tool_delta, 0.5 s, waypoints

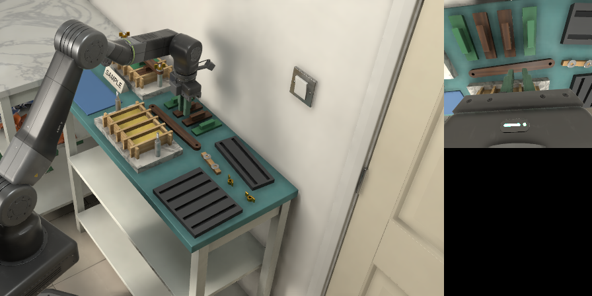R -39 1146 1466, 0 100 -1, 60 0 -80, 18. Base. Camera 1234, 5 66 75, 100 -7 0

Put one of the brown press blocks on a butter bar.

R571480526500501500500 B500500500
